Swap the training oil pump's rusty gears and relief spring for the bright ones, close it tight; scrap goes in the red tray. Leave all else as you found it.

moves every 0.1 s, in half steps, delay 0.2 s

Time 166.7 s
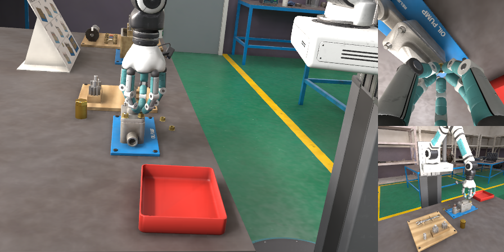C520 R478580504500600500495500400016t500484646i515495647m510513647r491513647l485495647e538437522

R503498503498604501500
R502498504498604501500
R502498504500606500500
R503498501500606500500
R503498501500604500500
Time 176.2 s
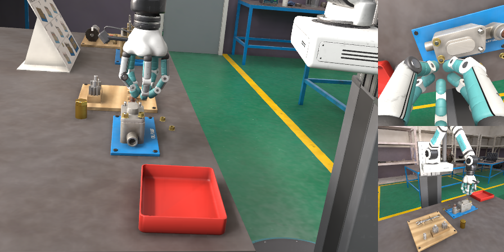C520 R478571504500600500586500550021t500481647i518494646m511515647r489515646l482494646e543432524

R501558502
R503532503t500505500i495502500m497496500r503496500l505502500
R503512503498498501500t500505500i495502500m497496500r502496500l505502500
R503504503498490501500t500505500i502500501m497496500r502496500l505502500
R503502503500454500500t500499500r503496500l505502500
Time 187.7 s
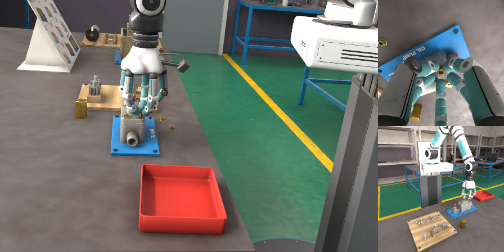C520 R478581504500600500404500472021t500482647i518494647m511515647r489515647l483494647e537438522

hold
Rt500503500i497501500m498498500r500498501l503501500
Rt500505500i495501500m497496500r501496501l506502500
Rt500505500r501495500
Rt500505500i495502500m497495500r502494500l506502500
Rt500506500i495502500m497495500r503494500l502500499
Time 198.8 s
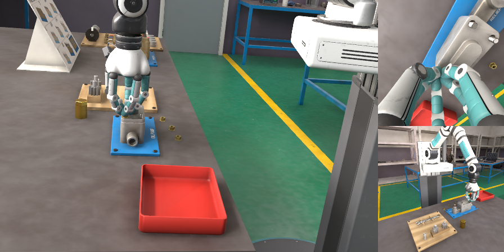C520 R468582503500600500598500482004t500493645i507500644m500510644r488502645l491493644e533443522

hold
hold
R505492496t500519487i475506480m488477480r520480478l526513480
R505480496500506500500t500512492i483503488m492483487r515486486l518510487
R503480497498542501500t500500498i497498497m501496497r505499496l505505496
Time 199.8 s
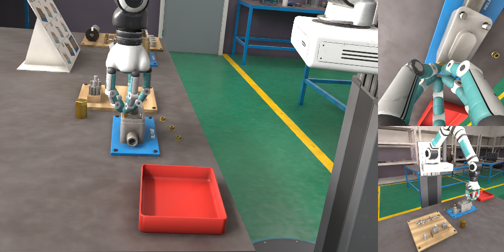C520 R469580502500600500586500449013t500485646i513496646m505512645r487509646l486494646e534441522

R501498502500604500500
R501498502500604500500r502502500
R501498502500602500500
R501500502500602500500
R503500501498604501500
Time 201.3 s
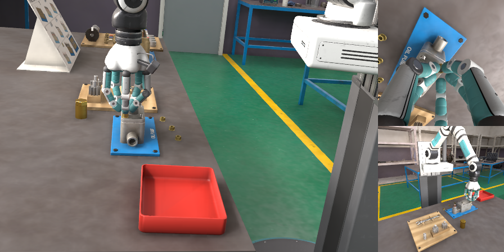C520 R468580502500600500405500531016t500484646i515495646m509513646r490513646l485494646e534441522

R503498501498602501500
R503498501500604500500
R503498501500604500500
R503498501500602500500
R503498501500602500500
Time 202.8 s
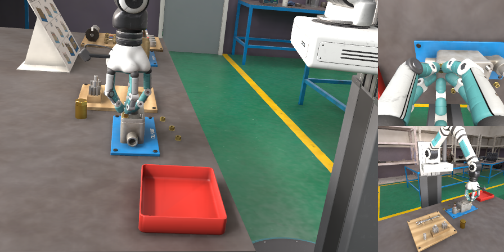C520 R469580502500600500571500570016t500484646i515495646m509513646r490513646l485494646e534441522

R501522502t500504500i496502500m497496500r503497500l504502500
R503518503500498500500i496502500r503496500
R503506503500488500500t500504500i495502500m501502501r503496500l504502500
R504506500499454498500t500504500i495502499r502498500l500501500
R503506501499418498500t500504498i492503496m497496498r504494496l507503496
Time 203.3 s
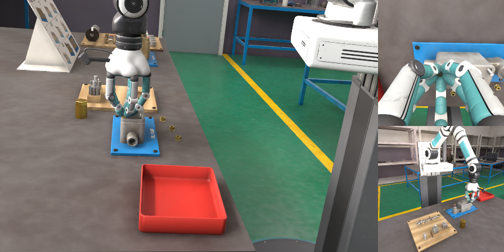C520 R468582503499600501570500572008t500487646i512495647m506508645r492511647l487496647e533443521

R503506503498400501500t500504497i491502494m496493496r505493495l508503495
R505506502498396501500
R503504503500396500500i493501495r506495495l507503496
R503506501500396500500r508498497l506504496
R503506501500396500500i493502496r507501498l506504496
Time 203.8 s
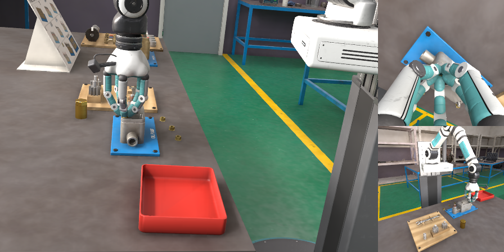C520 R468583503500600500498500600006t500488646i511497647m505508645r491507646l489495646e533443522

R503506501500396500500
R503506501500394500500m497496497
R503506501500394500500
R501506502500396500500
R501506502500396500500m496495497
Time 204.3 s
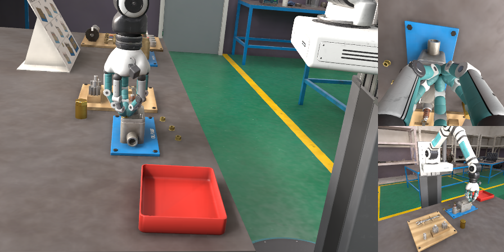C520 R468582503499600500416499554005t500488646i511496646m505508644r492507644l489495646e533443522

R501506502500396500500m498496498l504504498
R501508502500396500500
R501508502499396498500l504503498
R503508501500396500500r505500499
R503508501500396500500l505503497
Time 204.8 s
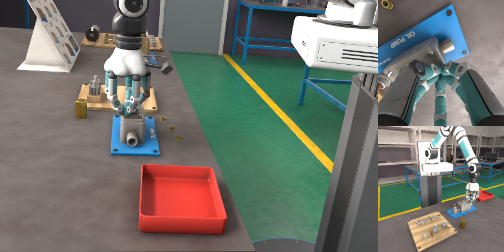C520 R468582502499600500404500471005t500488646i510496646m505507644r493507644l490495645e533443521

R503506501500394500500r504497498
R503506501500396500500
R503508501500396500500
R503508501500396500500
R503506501500396500500r504497498
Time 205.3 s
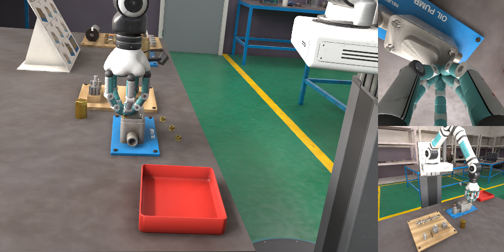C520 R468582502500600500480500402005t500488646i511496646m505507644r493507645l490495645e533443522

R503508501500396500500
R503508501500396500500
R503506501500396500500
R503508501500396500500
R503508501500394500500l505503497
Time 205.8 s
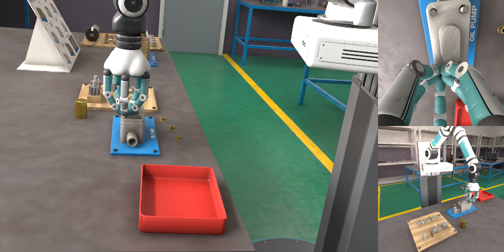C520 R468582502500600500569500428005t500488646i510497645m505508644r493507645l490495645e533443522

R503508501500394500500
R503508501500416500500
R503508501500456500500
Ri494501497
hold
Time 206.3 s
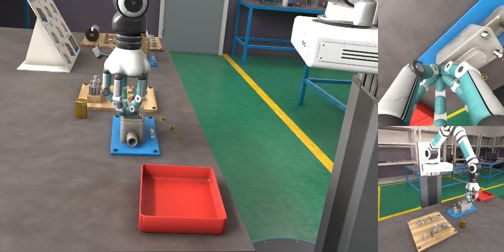C520 R468582502500600500600500505005t500488646i510497645m505508644r493508645l490495645e533443521

hold
R503494501t500502499i497500499m499497499r502498499l503502499
R503480501498506501500t500501500i499500500m500499500r501500500l501500500
R503482501498542501500t500497500i504499500m502503500r498503500l497499500
R503490503500582500500t500497500i504499500m503504501r498504500l497500500
R503496501500600500500t500497500r499504501l497500500
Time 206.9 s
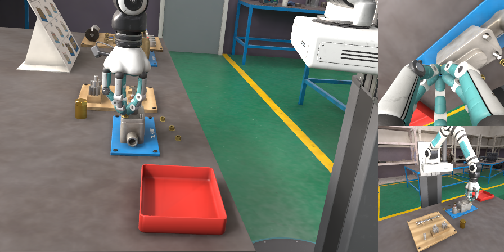C520 R468581502500600500600500505006t500488646i511496646m506508645r493508646l489495646e534442522

R502498499500602500500r499503501
R501498502500604500500l498500501
R501498502500604500500m501501501
R501498502498602501500i501500500
R503498501498602501500
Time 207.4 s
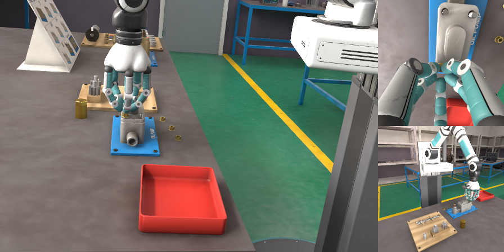C520 R469580502500600500567500426014t500484646i514495646m508512646r491512646l486495646e534441522

R501498502500604500500
R501498502500604500500
R501500502500602500500
R503498501500602500500
R503498501500604500500
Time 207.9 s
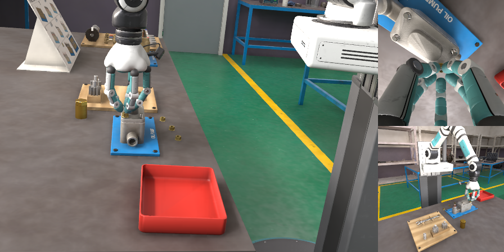C520 R468580502500600500477500403015t500484646i515495646m509513647r491513646l485495647e534441522

R502498504500604500500
R502498504500602500500
R503498501498602501500
R503498501498604501500
R502498504500604500500
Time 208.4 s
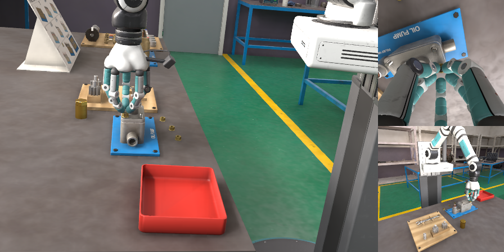C520 R468580503500600500407500464015t500484646i515495646m509513647r491513646l485495647e534441522

R502498504500602500500
R503500501500602500500
R503498501500604500500
R503498501500604500500
R503498501498602501500
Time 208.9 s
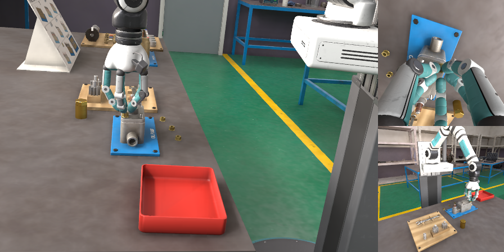C520 R468580503500600500418500557015t500484646i515495646m509513647r491513646l485495647e534441522

R503498501498602501500
R503498501500604500500
R503498501500604500500
R503498501500602500500
R503498501500602500500
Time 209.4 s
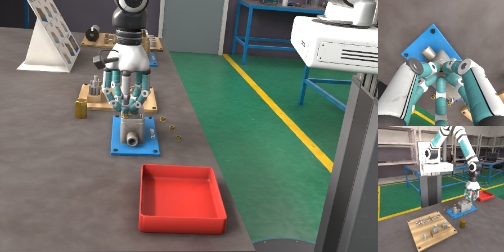C520 R469580503500600500502500600015t500484646i515495646m509513647r491513646l485495647e534441522

R503498501500584500500
R503498501500542500500
R501498502500512500500
hold
hold
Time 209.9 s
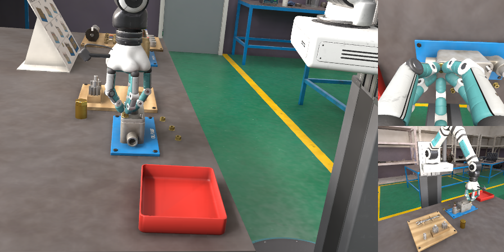C520 R469580502500600500570500571015t500484646i515495646m509513647r491513646l485495647e534441522

R503512503t500502500i498501500m498497500r502498500l503501500
R503522503t500504500i496501500m497496500r503496500l505502500
R503516501500496500500t500504500m497496500
R503506501500488500500t500504500i496501500m501502501r503496500l506502499
R503506501500454500500t500499500i495502500r500500499l501500499
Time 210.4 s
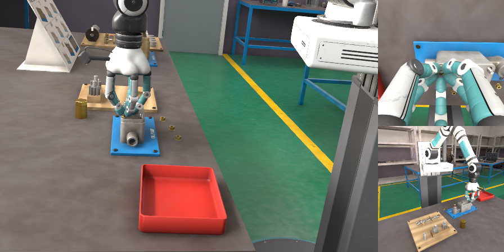C520 R469582503500600500571500570012t500485646i515495646m508510646r491512647l486495647e533443522

R503506501500418500500i495502500
R503506503500400500500t500507496i492503495m495493496r507492494l511504494
R503504503500396500500i491502494m494490495r508491495
R503502503500396500500i490501493m494489494r508491495l513506494
R503502503500396500500t500508496i487500493m494488493r511494495l512507493
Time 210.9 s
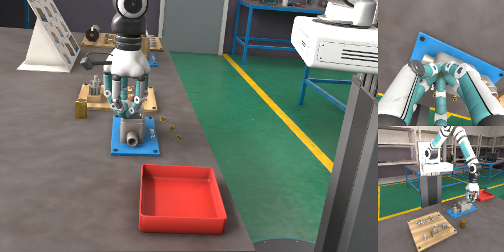C520 R468583502500600500526500596010t500487646i512497648m507511646r491510646l487495647e533443521

R503504501498394501500t500508496i486499492m495486492r512497496l513507492
R503506501497394499500t500506497i490499495m498490495r507502499l509506494
R503508501500396500500i493499496
R503508501500396500500t500504498i494500497m498494497r505497497l508502496
R503508501500396500500i495501497m497495497l508502496
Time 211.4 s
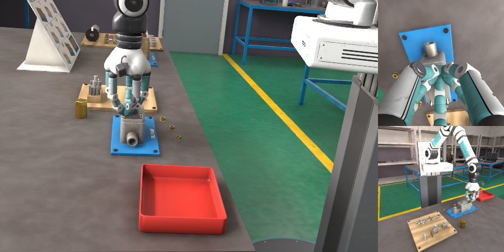C520 R468582503500600500435500576003t500490646i509497645m505508645r493505645l490497647e533443522

R503508501500396500500
R503508501500394500500
R502508499500396500500
R502508499502396499500
R504508500502396499500
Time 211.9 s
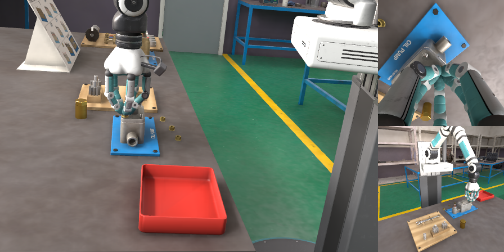C520 R468582503499600500401499489003t500490645i510498645m504509645r493505645l492495646e533443522

R504508500500396500500
R504508500500396500500
R504508500500396500500
R504508500500394500500
R503508501500396500500
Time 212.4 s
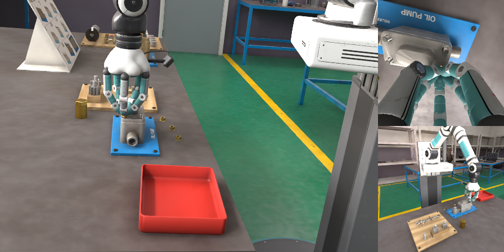C520 R468582502499600500452500412004t500489646i510498645m504509645r493506645l491494647e533443522

R503508501500396500500
R505508502500396500500
R505508502500396500500
R503508503500396500500
R503508503502396499500
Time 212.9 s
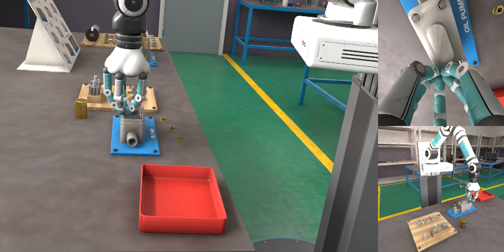C520 R468582502499600500546500411004t500489646i510498645m505509645r493506645l490495647e533442522

R503508501502396499500
R503508501500396500500
R503508503500414500500
R503508503500454500500
hold
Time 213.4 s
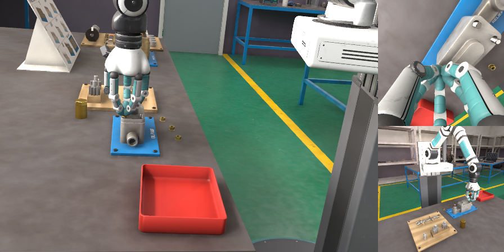C520 R468582502500600500599500487004t500489646i510498645m505509646r493506646l490495647e533443521

hold
R503494503t500503498i496501498m498495497r505497497l507504496
R503482503500508500500t500501499i498500499m499498499r502499499l503501498
R503482501500544500500t500498500i502499500m501502500r499503500l497500499
R503490501498582501500t500495501i505498501m503503501r497505501l495499500
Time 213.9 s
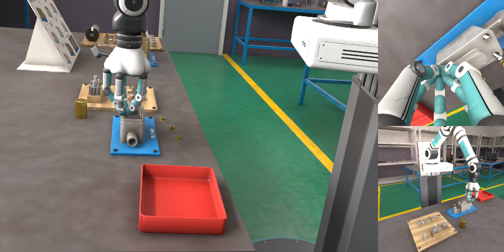C520 R469581502500600500600500507004t500489646i510498645m505509646r493506646l490495647e534442522

R503496501498598501500m504503500r498505500l496500499
R501498502500602500500
R501498502500604500500m502501500r500503500l499501500
R503498501500604500500
R503498501500602500500
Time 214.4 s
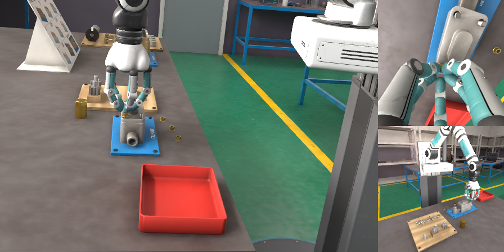C520 R469579502500600500581500441014t500484647i514496646m508512646r491511646l485494646e534441522

R501498502500602500500
R501500502500604500500
R501500502498604501500
R501498502498602501500
R501496502500602500500
